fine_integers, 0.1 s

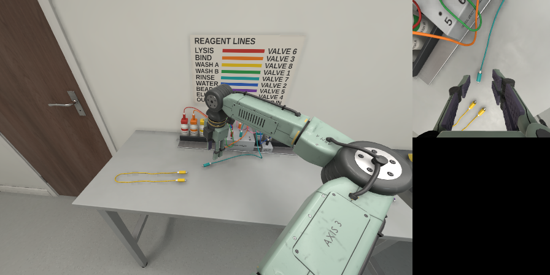R 737 27 946, 14 5 -99, -74 -66 -14, 45. Base. Head 6 36. Camera 243 9 1364, 81 8 -58, 10 -100 0
73687,2729,94625,-27633,12414,-1652,4505,0,0,0,995,6208

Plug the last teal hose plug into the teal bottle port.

74154,4082,92524,-27059,14742,334,4506,13,-21,-3,989,6227
